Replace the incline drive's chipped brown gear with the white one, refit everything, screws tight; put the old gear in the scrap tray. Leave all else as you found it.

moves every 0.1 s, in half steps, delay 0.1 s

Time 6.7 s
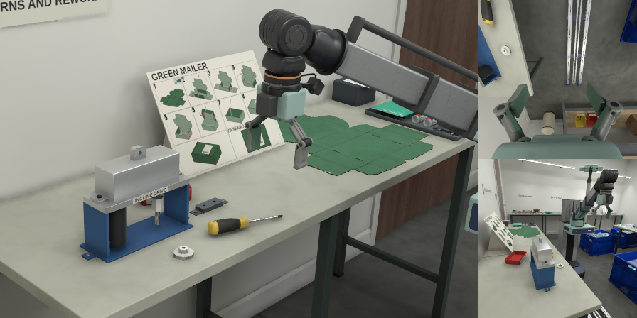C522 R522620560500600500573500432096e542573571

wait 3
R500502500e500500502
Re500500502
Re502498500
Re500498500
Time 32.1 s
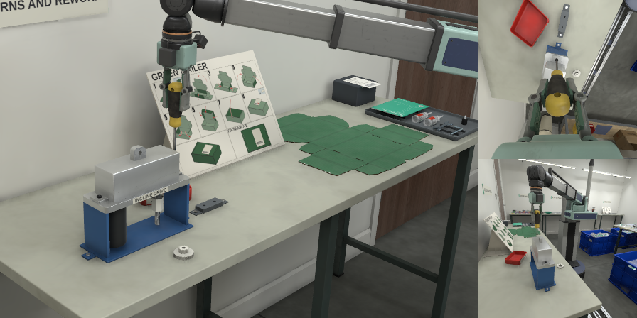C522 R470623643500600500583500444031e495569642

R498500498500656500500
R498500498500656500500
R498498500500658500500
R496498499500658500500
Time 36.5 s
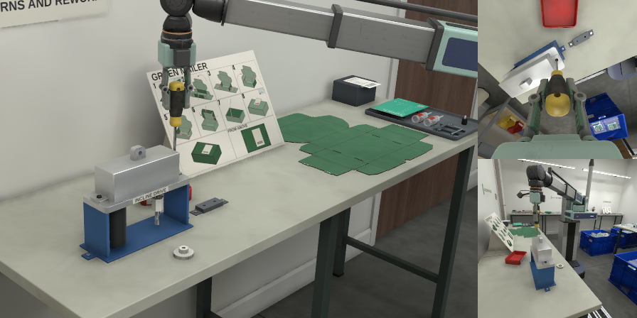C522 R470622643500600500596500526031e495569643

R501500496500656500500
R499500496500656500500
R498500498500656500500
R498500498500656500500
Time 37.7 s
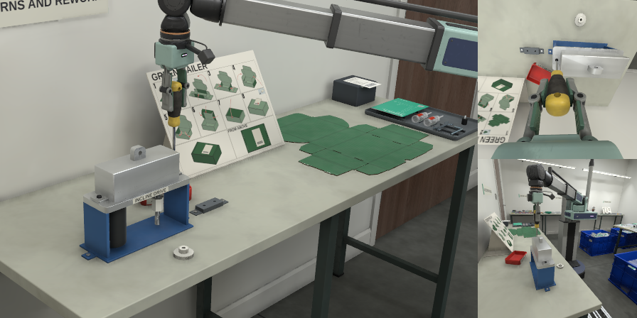C522 R469622642500600500431500428031e494569642

R500500502500656500500
R500500502500656500500
R499500504500656500500
R499500504500656500500
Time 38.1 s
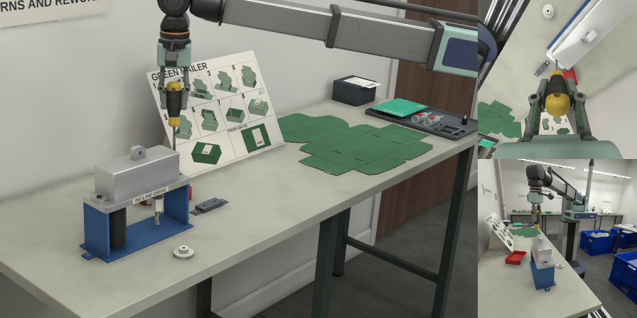C522 R469622643500600500400500506031e494569642

R499500504502650500500
R502506502502610500500
R502514500
R500514500
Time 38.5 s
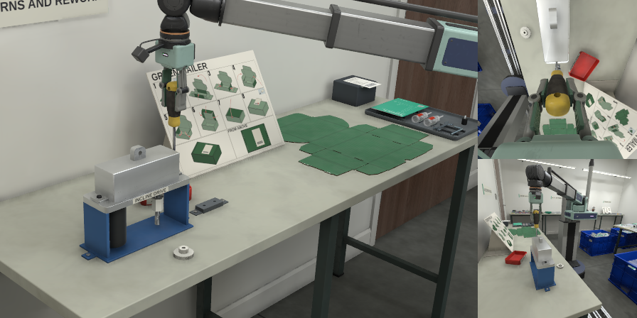C522 R469623643500600500431500572031e494569643

hold
R500506500500502500500
hold
hold
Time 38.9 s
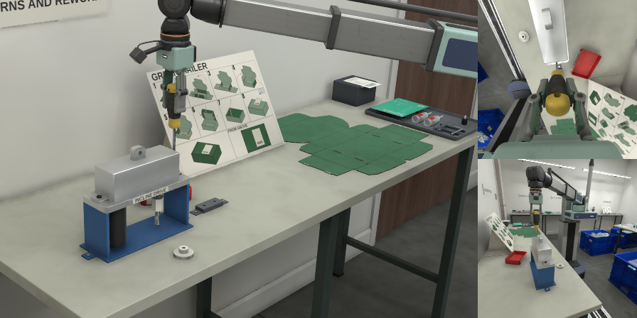C522 R469624643500600500435500576031e494570643

hold
R498506500500450500500
R498506498500402500500
R498506498500362500500
R498506498500348500500
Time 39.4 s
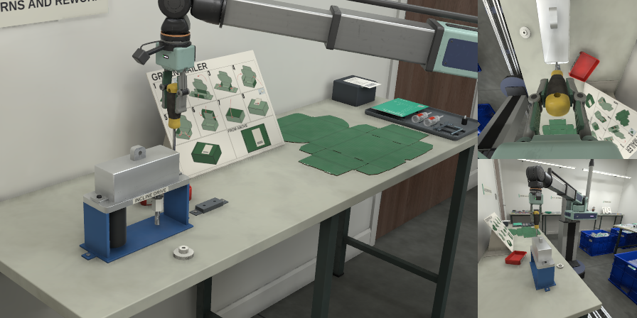C522 R469624643500600500422500562031e494570643

R500506498500344500500
R500506498500342500500
R500506498500342500500
R500506498500340500500
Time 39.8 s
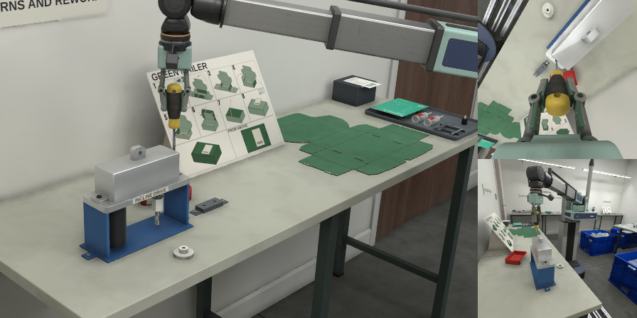C522 R469624643500600500401500484031e494570642

R502506498500340500500
R502506498500340500500
R502506498500340500500
R502506500500342500500
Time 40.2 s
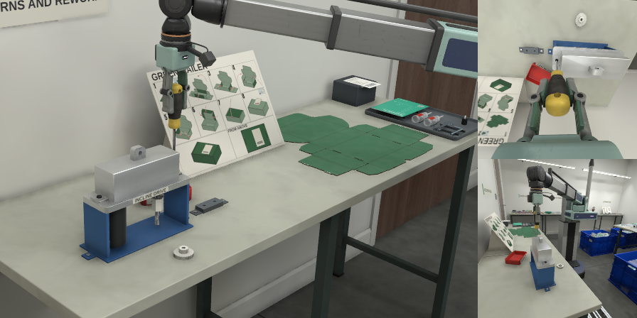C522 R470623643500600500449500414031e495570642

R502506500500342500500
R502506500500342500500
R502506502500340500500
R502506502500340500500
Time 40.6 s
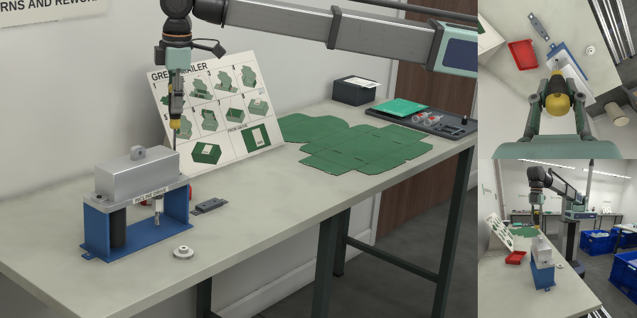C522 R470623643500600500532500405031e495570642

R500506502500340500500
R500506502500340500500
R500506502500340500500
R499506504500342500500
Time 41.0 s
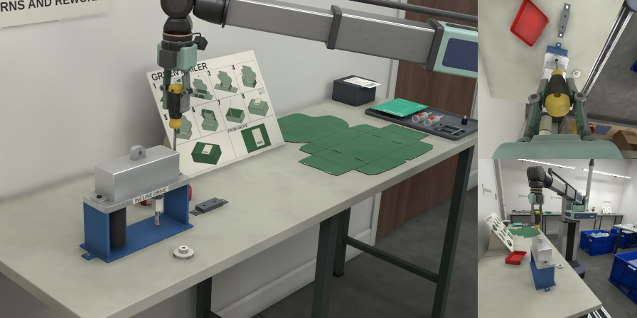C522 R470623643500600500593500464031e495570643

R497506504500342500500
R498504502500350500500
R498498502500388500500
R498492500500442500500
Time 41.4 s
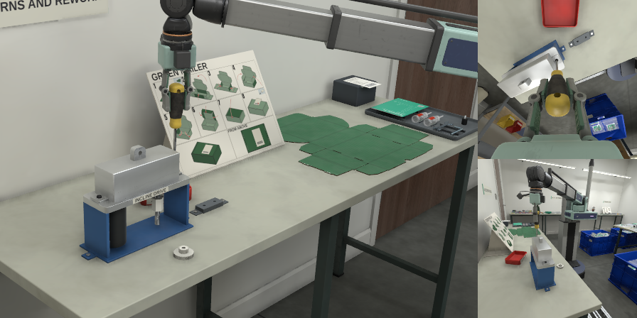C522 R470623643500600500588500547031e495570643

R500490500500520500500
R502490498500586500500
R502494498500630500500
R502498498500648500500
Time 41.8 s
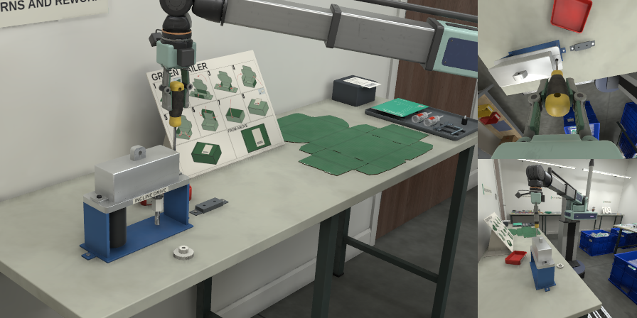C522 R470622643500600500584500553031e495569643

R501500496500654500500
R501500496500656500500
R499500496500656500500
R498500498500656500500
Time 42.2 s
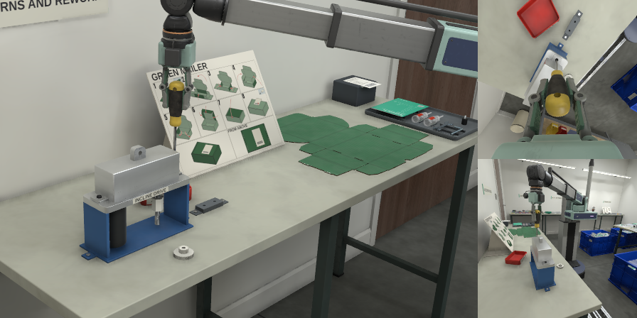C522 R470622643500600500596500474031e495569643

R498498498500656500500
R498500498500656500500
R498500498500658500500
R498500500500658500500
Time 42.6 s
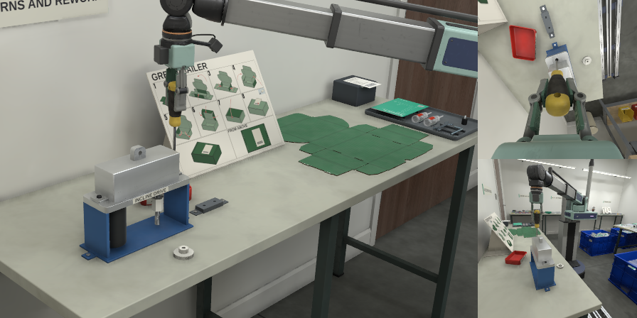C522 R470622643500600500542500409031e495569642

R496500499500658500500
R496498499500656500500
R496498501500656500500
R498500502500656500500
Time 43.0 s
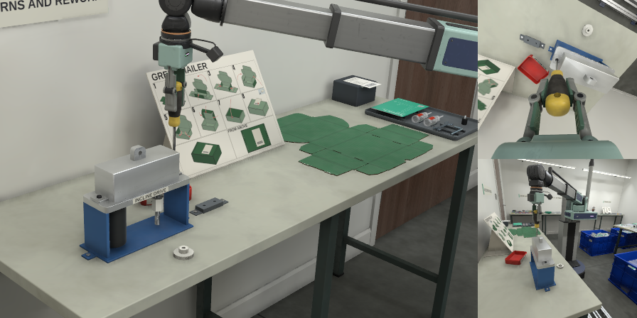C522 R470622642500600500458500409031e494569642

R498500502500656500500
R500500502500656500500
R500500502500656500500
R499500504500658502500
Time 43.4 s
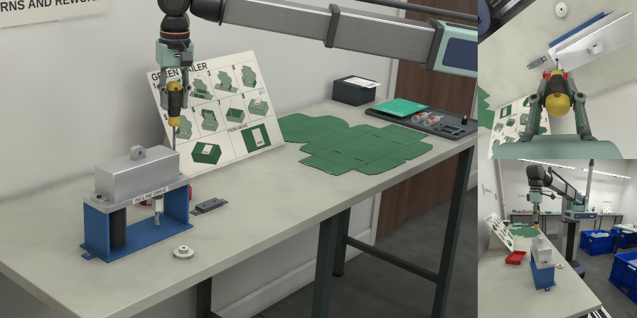C522 R469622643500600500404500473031e494569642

R499500504500658502500
R499500504500650500500
R502506502500608500500
R500512500500554500500
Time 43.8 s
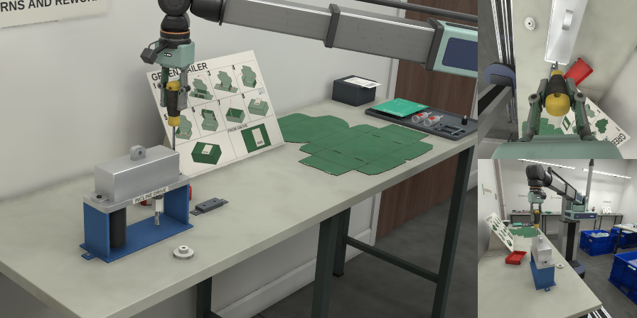C522 R469622643500600500417500556031e494569643

R500514500500476500500
R500508498500412500500
R498506498500370500500
R499506496500350500500
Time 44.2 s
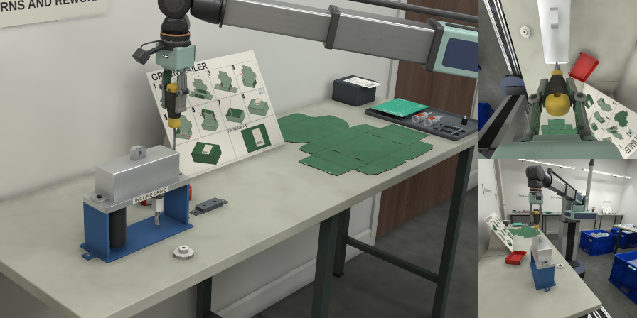C522 R469623643500600500421500562031e494570643

R501506496500344500500
R501506496500342500500
R500506498500342500500
R502506498500340500500
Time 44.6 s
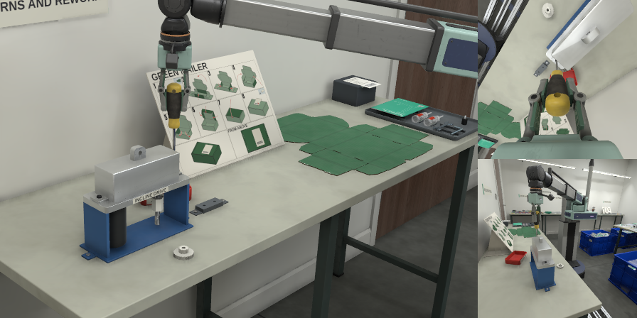C522 R469623643500600500401500484031e494570642

R502506498500340500500
R502506498500340500500
R502506500500342500500
R502506500500342500500
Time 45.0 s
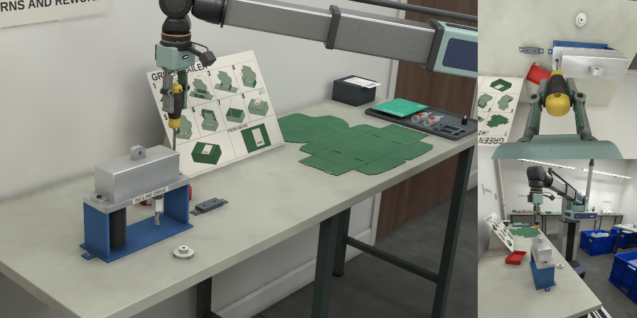C522 R470623642500600500449500414031e495570642

R502506500500342500500
R502506500500340500500
R502506502500340500500
R502506502500340500500
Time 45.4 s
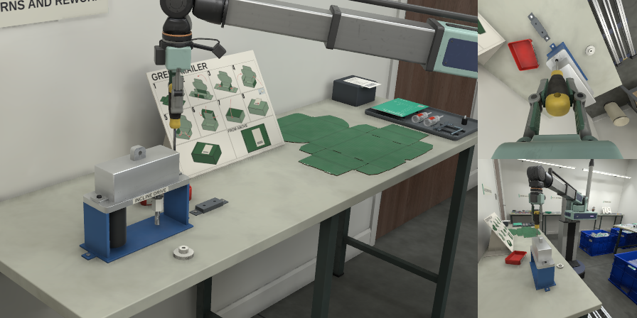C522 R470623643500600500532500405031e495570642

R500506502500342500500
R500506502500342500500
R500506502500342500500
R497506504500340500500
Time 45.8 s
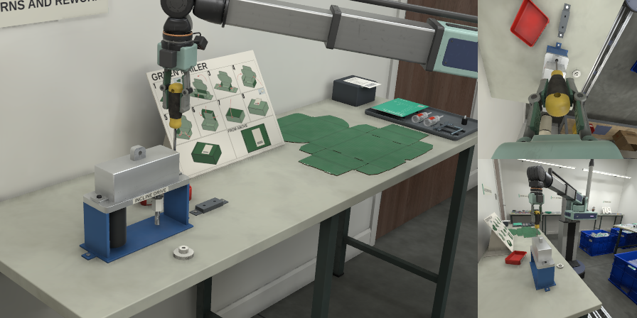C522 R470623643500600500593500464031e495570643

R497506504500340500500
R498506502500348500500
R498506502500390500500
R498506500500436500500
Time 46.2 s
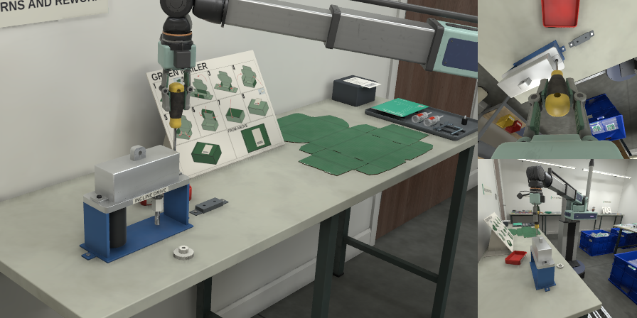C522 R470623643500600500588500547031e495570643

hold
hold
hold
R500506500
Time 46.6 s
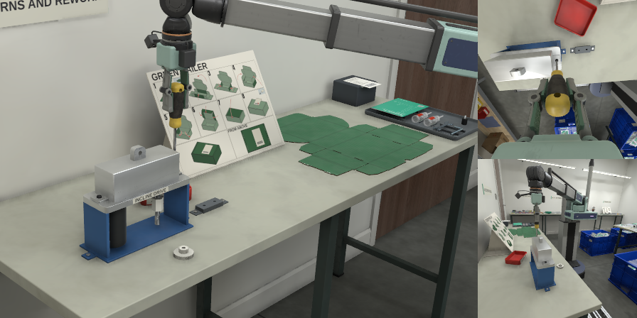C522 R470623644500600500572500569031e495570643

R500502500
R500494500
R500490500500526500500
R500490498500572500500
R502492498500616500500
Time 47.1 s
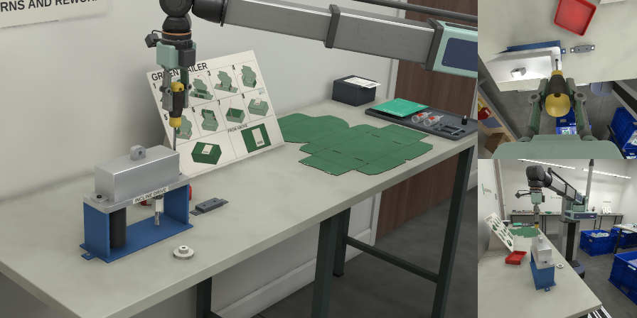C522 R470622644500600500576500565031e495569643

R502498498500642500500
R502498498500652500500
R501500496500654500500
R501500496500656500500
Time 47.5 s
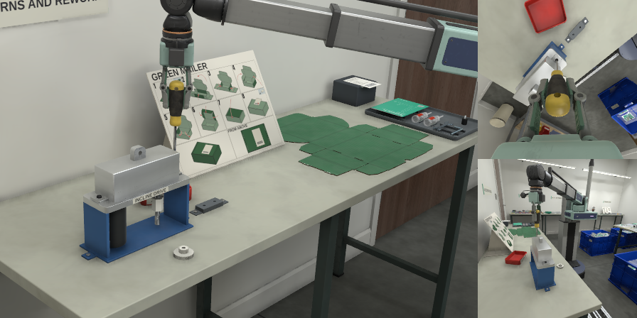C522 R470622643500600500600500495031e495568643

R499500496500656500500
R498500498500656500500
R498498498500656500500
R498500498500656500500
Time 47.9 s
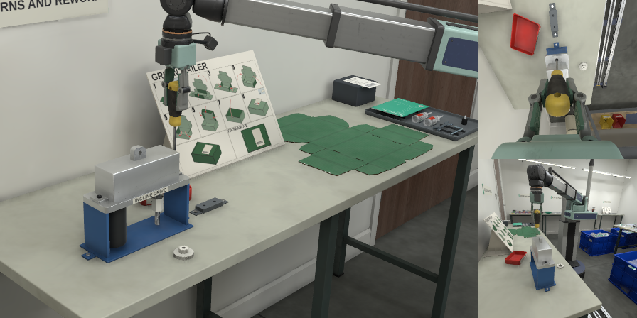C522 R470622643500600500561500421031e495569642

R498500498500656500500
R496500499500658500500
R496500499500658500500
R496498501500658500500
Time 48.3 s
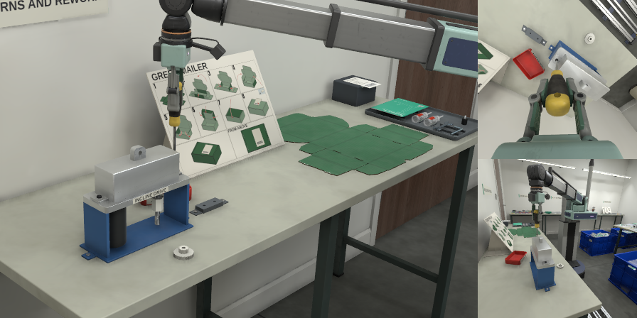C522 R470622642500600500478500402031e495569642

R498498502500656500500
R498498502500656500500
R498500502500656500500
R498500502500656500500
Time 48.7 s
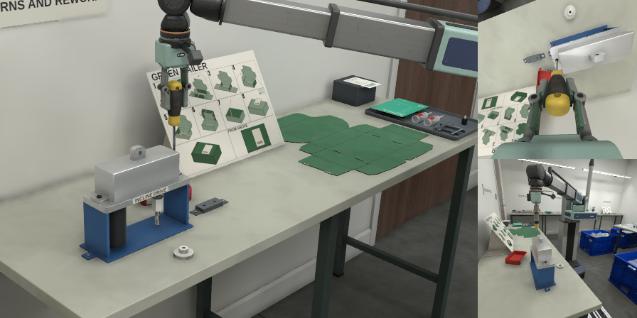C522 R469622643500600500411500454031e494568642

R499500504500656500500
R499500504500656500500
R501500504500658500500
R502504502500632500500
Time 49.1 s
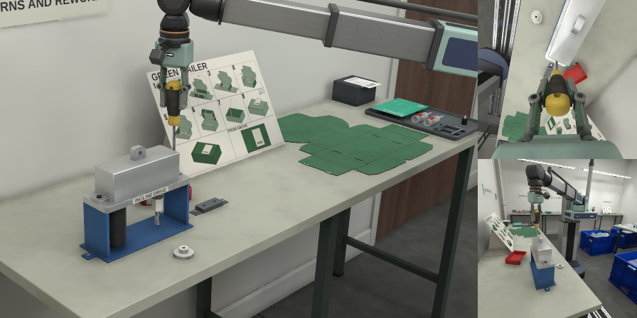C522 R469622643500600500407501537031e494568643

R502512502500586500500
R500514500500514500500
R500510498502442500500
R498506498500388500500
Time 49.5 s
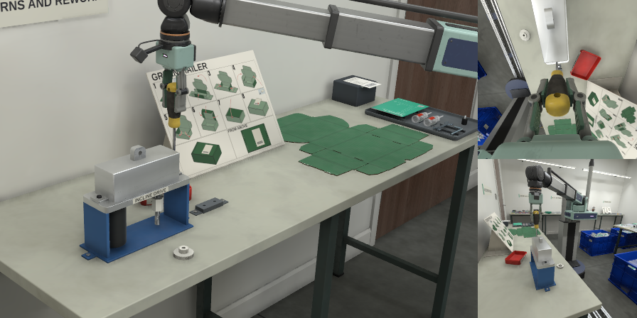C522 R469623643500600500430500572031e494570643

R499506496500358500500
R498506498500346500500
R501506496500342500500
R501506496500340500500
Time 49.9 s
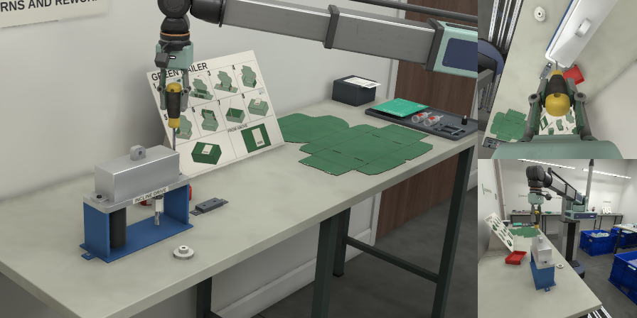C522 R469623643500600500400500506031e494570642

R500506498500340500500
R502506498500340500500
R502506498500342500500
R502506498500342500500
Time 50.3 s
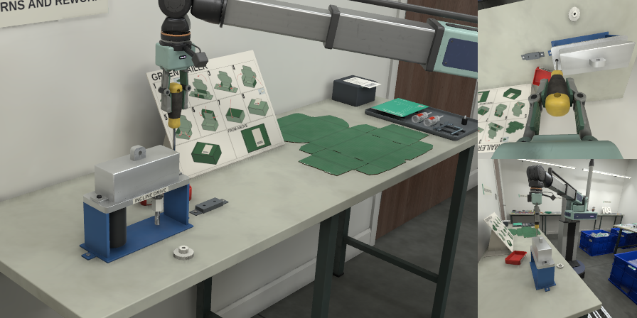C522 R470623642500600500432500427031e494570642

R502506500500342500500
R502506500500340500500
R502506502500340500500
R502506502500340500500
